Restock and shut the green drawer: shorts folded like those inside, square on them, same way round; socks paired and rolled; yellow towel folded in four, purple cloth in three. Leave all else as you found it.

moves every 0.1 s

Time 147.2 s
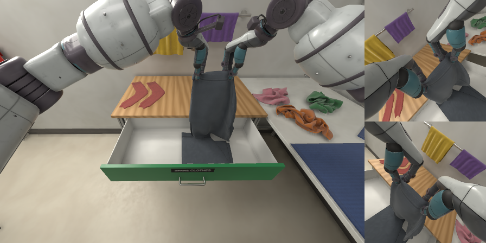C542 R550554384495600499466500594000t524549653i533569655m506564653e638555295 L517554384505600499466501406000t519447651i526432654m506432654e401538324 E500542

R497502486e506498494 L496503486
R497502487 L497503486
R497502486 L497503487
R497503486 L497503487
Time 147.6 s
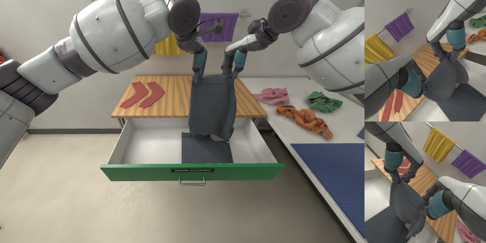C542 R549556378495600499466499594000t524549653i533569655m506564653e641555293 L515555378505600499466501406000t519447651i526432654m506432654e398539323 E500542

R498502486 L497503486
R498502486 L497502486
R498503486 L497502486e493499497
R498503486 L498503486e493499497
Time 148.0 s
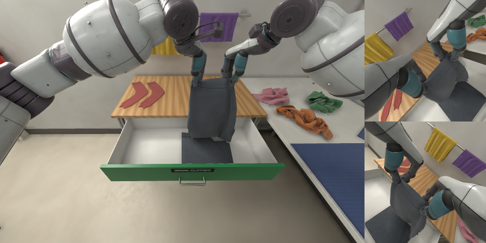C542 R548557373495600499466499594000t524549653i533569655m506564653e643556290 L514556373505600499466501406000t519447651i526432654m506432654e395540321 E500542

R498503486 L498503486e496500498
R498502485 L498503486e496500498
R499503485 L498503485
R499502485 L499502485
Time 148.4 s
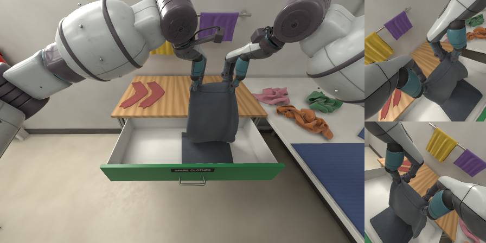C542 R547558366495600499466499594000t524549653i533569655m506564653e645556287 L513558366505600499466500406000t519447651i526432654m506432654e393540320 E500542

R500503485 L499503485
R500503486 L499503486
R500502492 L500502491
R500500497
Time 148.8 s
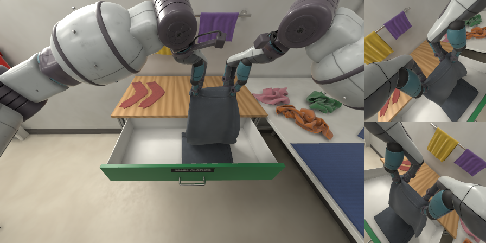C542 R546559361495600499466499594000t524549653i533569655m506564653e647556285 L513559361505600499466501406000t519447651i526432654m506432654e392541320 E500542

hold
hold
hold
hold
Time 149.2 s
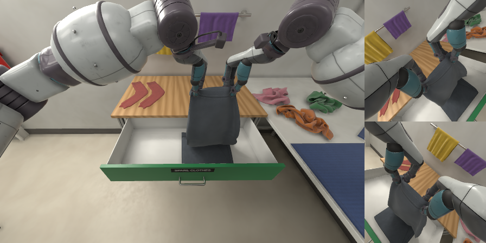C542 R546559361495600499466500594000t524549653i533569655m506564653e647556285 L513559360505600498466500406000t519447651i526432654m506432654e392541320 E500542

hold
hold
hold
hold
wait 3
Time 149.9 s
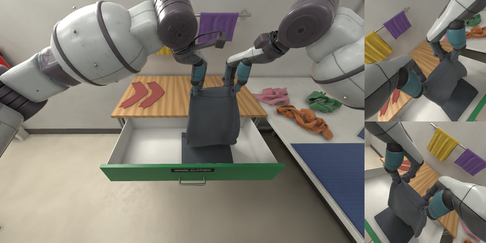C542 R546559361495600499466500594000t524549653i533569655m506564653e647556285 L513559360505600498466500406000t519447651i526432654m506432654e392541320 E500542

R499504495 L499504495
R499508490 L498508490
R498509487 L497509487
R498508487e507500491 L497509487
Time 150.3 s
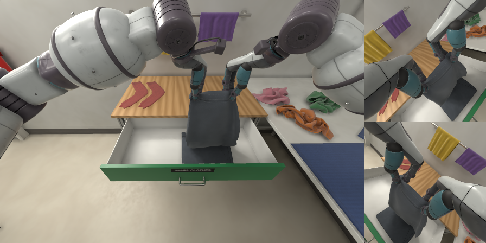C542 R546562357495600499466500594000t524549653i533569655m506564653e648557283 L513562357505600498466500406000t519447651i526432654m506432654e391543319 E500542

R498510487 L497510488
R499510488 L498510488
R499510488 L498510488
R498509488 L498510488
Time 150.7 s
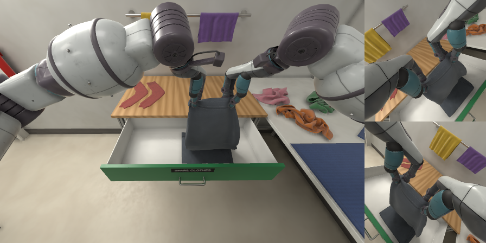C542 R545566353496600499466500594000t524549653i533569655m506564653e650558279 L512566353505600499466500406000t519447651i526432654m506432654e389545318 E500542

R498510488 L498510489
R498510489 L498510489e495502497
R499510489 L498510489
R498510488 L498510488
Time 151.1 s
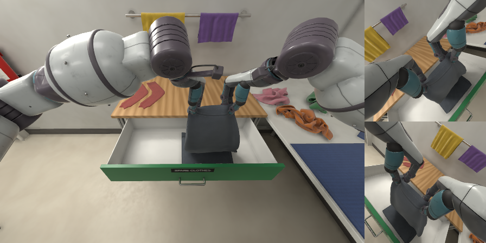C542 R544571348496600499466499594000t524549653i533569655m506564653e652560276 L511571347505600499466500406000t519447651i526432654m506432654e387547317 E500542

R498511488499500501500 L498511488
R498511488 L498511489
R499511489 L498511488
R498511488 L498511488
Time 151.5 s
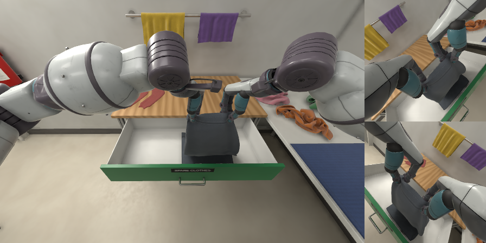C542 R543576343495600498466500594000t524549653i533569655m506564653e654561273 L510576342505600498466500406000t519447651i526432654m506432654e386550315 E500542

R498510488 L498511488
R498511488 L497511488
R498512489 L497512489
R499511490 L498512490
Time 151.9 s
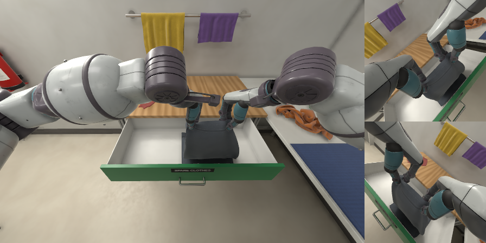C542 R542581338495600498466500594000t524549653i533569655m506564653e655563270 L509581337505600498466500406000t519447651i526432654m506432654e384554314 E500542

R499511491 L498511491e498503498
R499512492 L498511492e497503498
R498512493 L498512493e497505497
R498512493 L499513493
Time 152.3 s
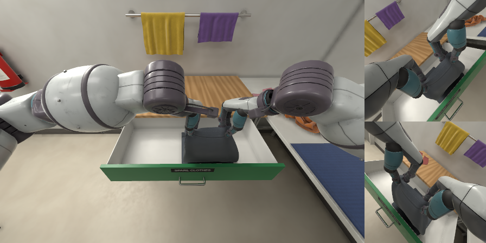C542 R542586334495600498466500594000t524549653i533569655m506564653e656564268 L508586334505600498466500406000t519447651i526432654m506432654e383556313 E500542

R499513494 L499512494
R500513495 L498512495
R499512495 L498513496
R499513495 L498514495
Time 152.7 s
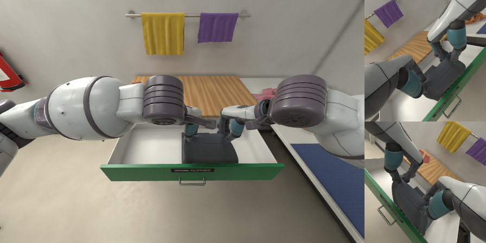C542 R541592332495600498466500594000t524549653i533569655m506564653e657566265 L508592332505600498466500406000t519447651i526432654m506432654e382559312 E500542

R499513496 L499513496
R499512497 L499512497
R500508498 L499508499
hold
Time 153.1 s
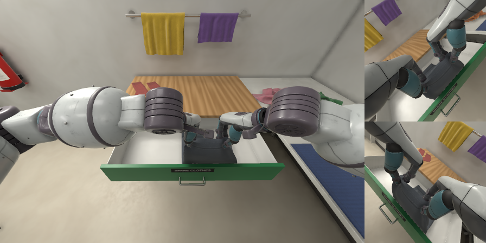C542 R541597331495600498466500594000t524549653i533569655m506564653e657568264 L508597331505600498466500406000t519447651i526432654m506432654e381563311 E500542

hold
hold
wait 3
R500505503e500499501 L499504502
R499510506e500501501 L499509505e499501499
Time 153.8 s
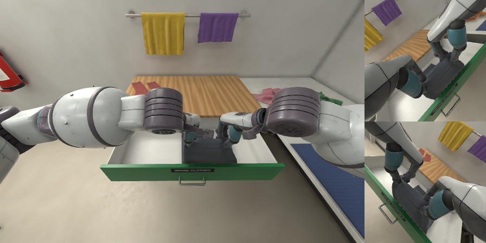C542 R541597331495600498466500594000t524549653i533569655m506564653e657568264 L508597331505600498466500406000t519447651i526432654m506432654e381563310 E500542

R499512508 L499512508
R500512508 L499511509
R500512508 L499511508
R500512509 L499511509
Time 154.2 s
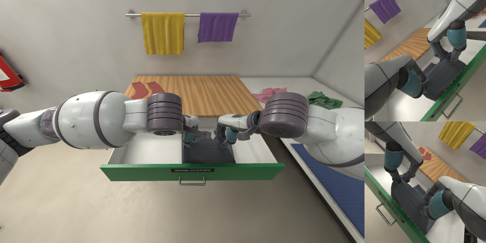C542 R541602335495600498466500594000t524549653i533569655m506564653e656570264 L507602334505600498466500406000t519447651i526432654m506432654e380564309 E500542

R499512509 L499511509
R499512510 L499512510
R500512512501500500500 L499512511501500500500
R500512512502499500500 L500512512502500500500
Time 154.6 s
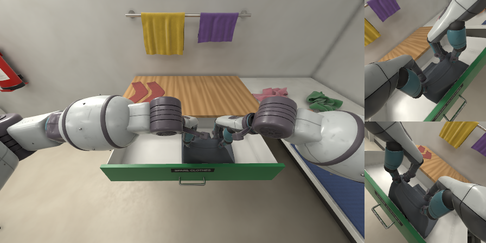C542 R540608339495600498466500594000t524549653i533569655m506564653e655573265 L507607339505600499466500406000t519447651i526432654m506432654e380567308 E500542

R500512513502500500500 L500511513
R500511513502500500500 L499511514502500500500e499503498
R499511515502500500500 L499511515502500500500e499502499
R499511516503500500500 L499511515502500500500e501503499
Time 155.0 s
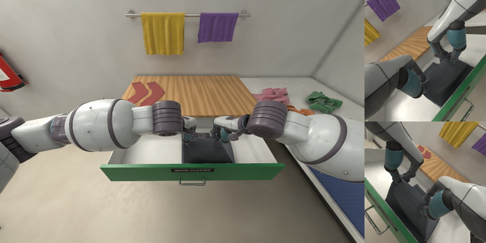C542 R540612344495600501466498594000t524549653i533569655m506564653e653576266 L507611344505600501466502406000t519447651i526432654m506432654e380569308 E500542

R499512515 L499512516502500500500e500505498
R500511516502500500500 L500512516503500500500e500505498
R500512515502500500500 L500512516
R500512515503500500500 L499512515502500500500
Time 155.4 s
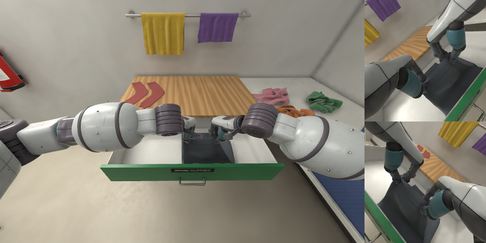C542 R540618352495600504466495594000t524549653i533569655m506564653e651579268 L507617352504600504466505406000t519447651i526432654m506432654e380571307 E500542

R500512515503500500500 L499512515503500500500
R500512515503500500500 L499513514504500500500
R499512515503500500500 L499513515504500500500
R499513515504500500500 L499513515503500499500
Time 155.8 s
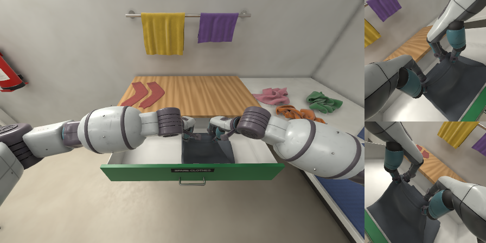C542 R540623359495600507466491594000t524549653i533569655m506564654e649582269 L506622359504600508466509407000t519447651i526432654m506432654e381574307 E500542

R499512515504500500500 L499513515503500499500e501505499
R500513515504500500500e497505502 L499513515504500500500e501504500
R500512515504500500500 L500512516504500500500
R500512515504500500500 L500513515504500500500
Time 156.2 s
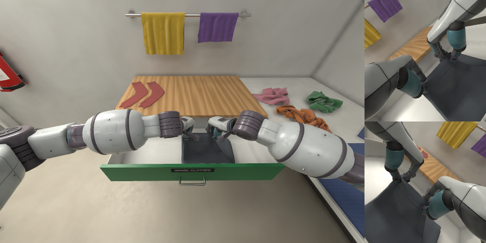C542 R540628366495599513466486593000t524549653i533569655m506564654e647585270 L506627365505599513466513407000t519447651i526432654m506432654e381576306 E500542

R499513515503500500500 L499514514503500500500
R499513514503500500500 L499513514503500500500
R500512514504500500500 L499513514504500500500
R500512514504500500500 L500512514504500500500
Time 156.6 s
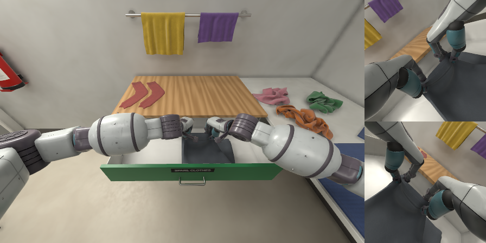C542 R539633371495599516466483592000t524549653i533569655m506564654e645589271 L506632371505599516466517408000t519447651i526432654m506432654e383580306 E500542

R500512513503500500500 L500512514503499500500e503505500
R500512513503500500500 L500512513503500499500e503504500
R500512513503500500500 L500513513504500499500e503506499
R500513513503500500500 L500512513503500500500
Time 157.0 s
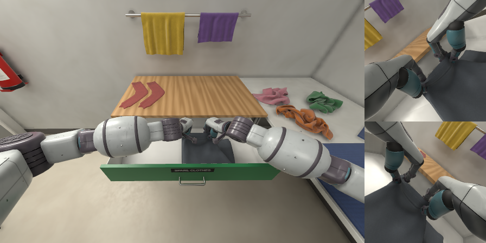C542 R539639378495598521466479591000t524549653i533569655m505564654e642592272 L506638378505598521466522409000t519447651i526432654m506432654e384582306 E500542

R500512513504500500500 L500512513503500500500
R500512513504500500500 L499512513503500500500
R500511512503500500500 L499512512503500500500
R500511511503500500500 L500510511504500500500
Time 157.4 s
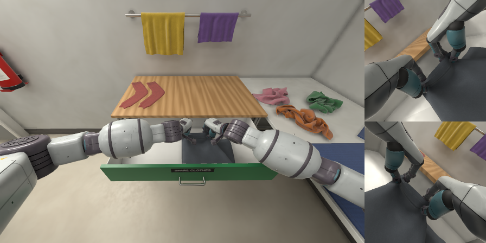C542 R539644384495597525466475590000t524549653i533569655m505564654e639595272 L506643384505597525466525409000t519447651i526432654m506432654e386585305 E500542

R500510510503500500500 L500510510504500500500
R500509510503500500500 L500510510503500500500
R500508510503500500500 L500509510502500500500
R500508510 L500508509502500500500
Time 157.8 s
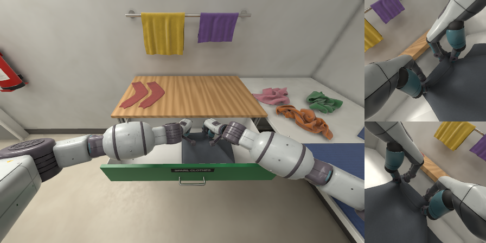C542 R539648389495596529466471589000t524549653i533569655m505564654e637599273 L506647388504596529466529411000t519447651i526432654m506432654e388588305 E500542

R500507509502500500500e497502503 L500507509e503502501
R500507508 L499507509502500500500e503501501
R500507507502500500500 L499507508
R500506507 L500507507
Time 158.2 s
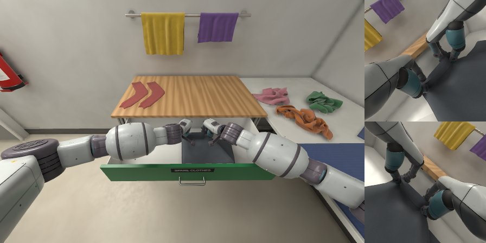C542 R539651392495595531466470589000t523549653i533569655m505564654e635600274 L506650392504595531465530411000t519447651i526432654m506432654e389589305 E500542

R500506507501500500500 L500506506501500499500
R500504506 L500504506502500499500
R500503503501500500500 L500503504
R500501501
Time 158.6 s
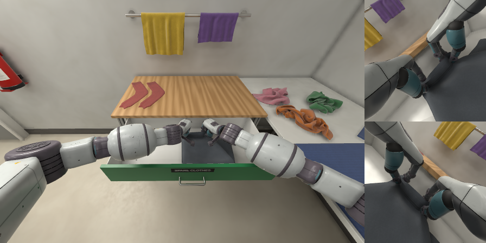C542 R539653395495595532466468588000t523549653i533569655m505564654e634601275 L506652394505595532466532412000t519447651i526432654m506432654e390590305 E500542

hold
hold
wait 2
R500501501 L499501501
hold
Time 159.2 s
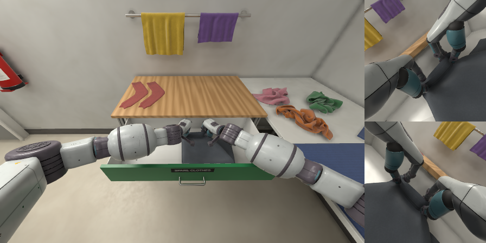C542 R539654395495594532466468588000t523549653i533569655m505564654e634601275 L506653395505594532466532412000t519447651i526432654m506432654e390590305 E500542

hold
hold
R500501502 L500500502
R500501504 L500501504
R500501505 L500501505
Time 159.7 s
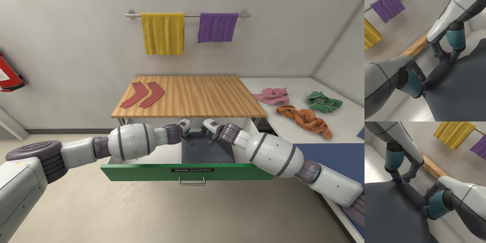C542 R539654396495594532466468588000t523549653i533569655m505564654e633601275 L506653396505594532466532412000t519447651i526432654m506432654e390590305 E500542

R500501505t502530487i495476490 L500501505
R500501505t501520491i496485493m501498497 L500500505t505485493i503514494m500504497
R500500504t499500498i496500498m500510500 L500500504t503505500i503497499m500493500
R500499504t498485500i495515500m500514500 L499499504t502518502i503486500m500486500
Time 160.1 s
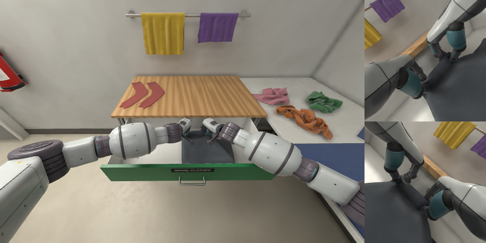C542 R539654398495595532466468588000t522550652i533569655m506568653e632601276 L506653397505594532466532412000t520448651i529432654m506431653e391590306 E500542

R500499504t499482501i498515499m500517501 L499499504t501521502i501484500m500485501
R500499504t500482501i497515499m500513501 L500499504t501518502i501487501
R500499503t500493501i498506500m500506501 L501500503t500507501i500495501m500497501
R500499502t500499500m500501500 L500499502
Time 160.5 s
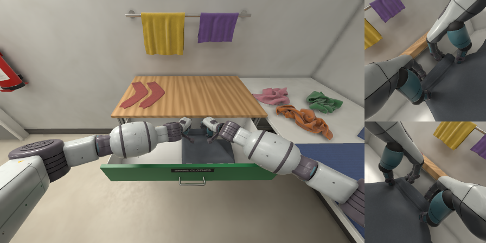C542 R539653399495594533466468588034t521531653i530585654m506585654e632601277 L506653399505594532466532412032t521468653i530416655m506416655e392590306 E500542

R500499502i500498501m500499500 L500499502i500501500
Rt500502500 L500498502t500499500
R500498501 L500498501e500496502
R500496500502500500500 L500497499502500500500e498498500
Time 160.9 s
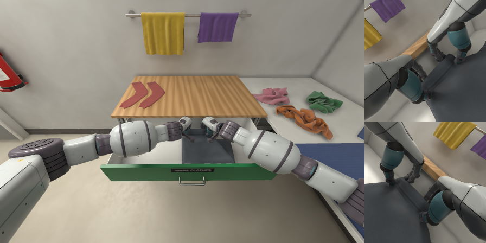C542 R539653400495594533466468588030t521533653i530583655m506582654e632601277 L506652400505594533466532412030t521467653i530417655m506417655e392589307 E500542

R500494498505500500500 L500495498505500500500
R500491496506500500500 L499492496506499500500m500499500
R500489494506500500500 L500490494506500500500
R500487493505500501500m500502501 L500488493505500500500
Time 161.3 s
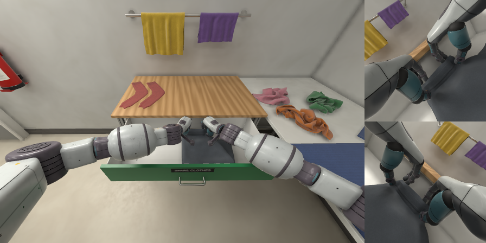C542 R539650398495591540466461585029t521533653i530583655m506581654e633603274 L506648398505591540466540415030t521467653i530417655m506418655e390591305 E500542

R500486493505500500500m500503501 L500487493505500500500
R500485491502500500500m500503501 L501486491502500500500m500498500
R500487489498500500500m500501500e509489500 L501486488498500501500e495490503
R501483488496500500500m500499500 L500482487496500501500m500500499e494485505
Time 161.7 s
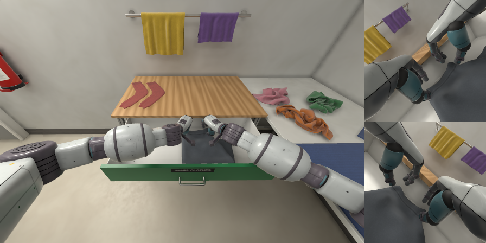C542 R539643394495591542466459585030t521533653i530583655m506584655e636602272 L506642394505591542466541415030t521467653i530417655m506416655e388590304 E500542

R500480486495500500500 L500480486495500500500m500501500e493485503
R500477486496500500500 L500478486495500500500e494486503
R500475487496500500500 L500475488495500500500e495484505
R501473490493500500500 L500472491494500500500e496480507
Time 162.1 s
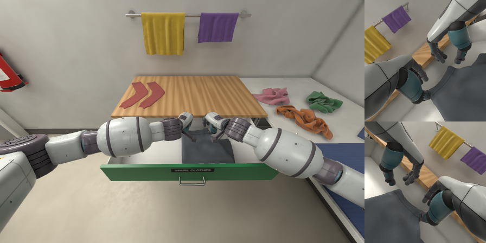C542 R539633388495593536466465587030t521533653i530583655m506583655e640595272 L506632388505593535466535413030t521467653i530417655m506417655e385584305 E500542

R500468494491500500500 L500468494492500500500e497476509
R500465496490500499500 L500465496490500500500e499473511
R500462496490500500500 L500462496489500500500e500471511
R501457498490500500500 L500456497490500500500e501469511
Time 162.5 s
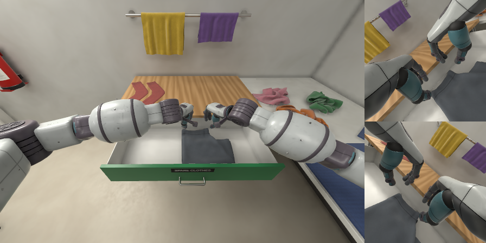C542 R539618385495597523466477591030t521533653i530583655m506583655e642586278 L506617385505597522466523409030t521467653i530417655m506417655e384573309 E500542

R501457498491500500500 L500457498491500500500e501471510
R500472499494500500500 L500473499494500500500
L500490500
hold
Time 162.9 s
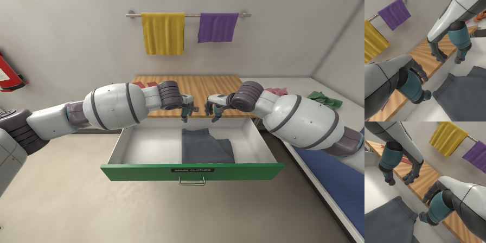C542 R539609384495599516466483592030t521533653i530583655m506583655e641579283 L506608384505599516466517407030t521467653i530417655m506417655e385565312 E500542

R500500501
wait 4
R500500500
hold
hold
B501501500
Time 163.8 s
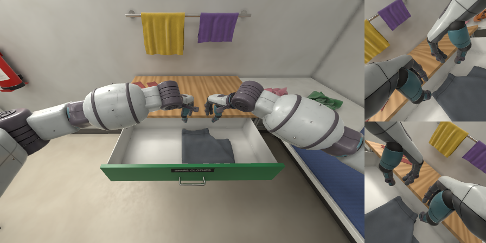C542 R539609385495599516466483592030t521533653i530583655m506583655e641579283 L506608384505599516466517407030t521467653i530417655m506417655e385565312 E500542

B503503500
B506507500
B510511500
R499500501 B514515500
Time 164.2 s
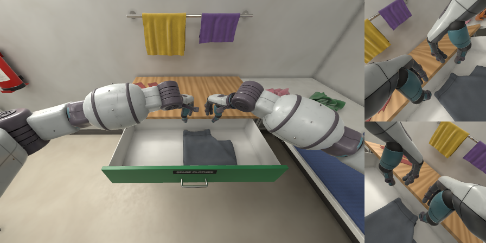C542 R539608385495599516466483592030t521533653i530583655m506583655e642579282 L506608384505599516466517407030t521467653i530417655m506417655e385565312 E500542

B517519500
B520523500
B523526500
B526528501
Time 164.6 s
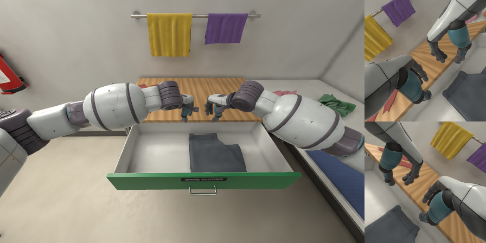C542 R539608385495599516466483592030t521533653i530583655m506583655e643579281 L506608384505599516466517407030t521467653i530417655m506417655e386565311 E500542

B528530501
B530533500
B532535500
B533536500
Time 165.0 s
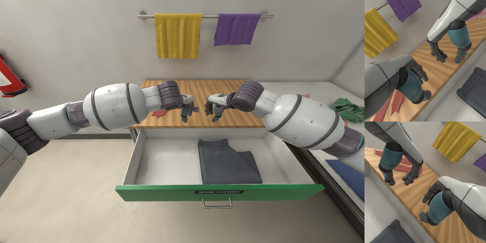C542 R539608385495599516466483592030t521533653i530583655m506583655e643579281 L506608384505599516466517407030t521467653i530417655m506417655e386565310 E500542

B534538500
B535539500
B536539501
B536539501
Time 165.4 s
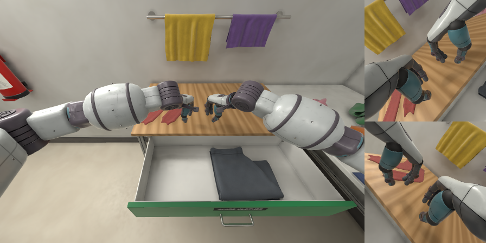C542 R539608385495599516466483592030t521533653i530583655m506583655e641579283 L506608384505599516466517407030t521467653i530417655m506417655e385565312 E500542

B535539500
B534538500
B534537500
B533536500
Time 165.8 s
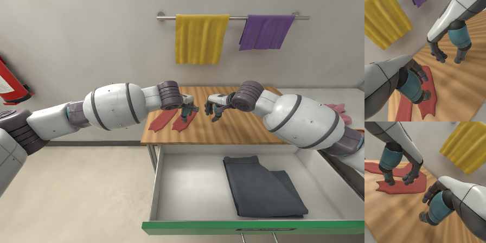C542 R539608385495599516466483592030t521533653i530583655m506583655e643579281 L506608384505599516466517407030t521467653i530417655m506417655e387565310 E500542

B531534500
B528532501
B526529501
B524526500
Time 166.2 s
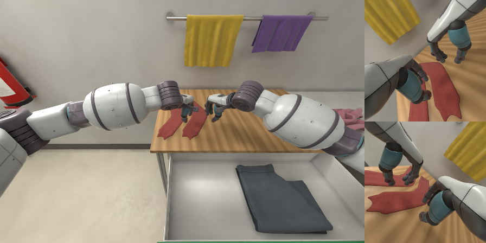C542 R539608384495599516466483592030t521533653i530583655m506583655e643579281 L506608384505599516466517407030t521467653i530417655m506417655e386565311 E500542

B521523500
B518520500
B515517500
B512513500
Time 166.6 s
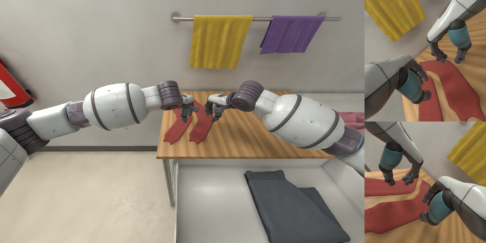C542 R539608384495599516466483592030t521533653i530583655m506583655e642579282 L506608384505599516466517407030t521467653i530417655m506417655e385565311 E500542

B508509500
B505505500
hold
hold
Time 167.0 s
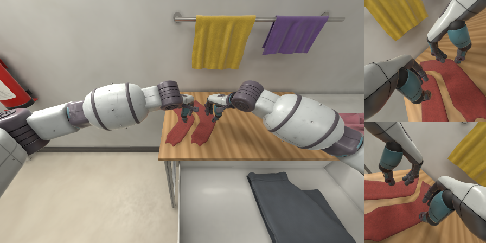C542 R539608384495599516466483592030t521533653i530583655m506583655e641579282 L506608384505599516466517407030t521467653i530417655m506417655e385565312 E500542

hold
hold
hold
R498500521498498499500t500499500i500501500m500501500 L499500492498501501500t500501500i500499500m500499500
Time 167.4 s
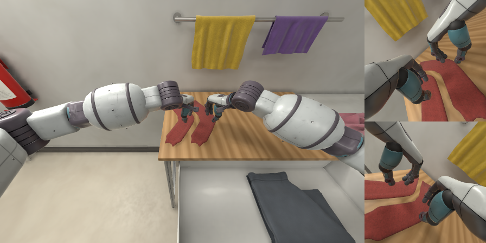C542 R539608385495599516466483592030t521533653i530583655m506583655e641579283 L506608384505599516466516407030t521467653i530417655m506417655e385565312 E500542

R496500541497497498500t500497500i500503500m500503500 L498500483496502501500t500503500i500497500m500497500
R494500549496496498500 L498500480496503501500
R494502547496496498500 L498501481496503502500
R494500544496496498500e472492530 L499500481495503502500m500499500
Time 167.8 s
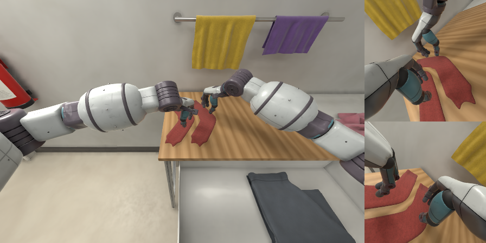C542 R538609402497599510460490591035t521530653i530586655m506586655e631578294 L505608376503599511462511408035t521470653i530414655m506414655e383565311 E500542

R493500541496496498500e472491529 L500499482495503501500
R492500538497496498500e471492527 L500499484496503501500e497493500
R491502535497496498500e471493525 L499500486496503502500
R491501531497496498500 L500499487495503502500
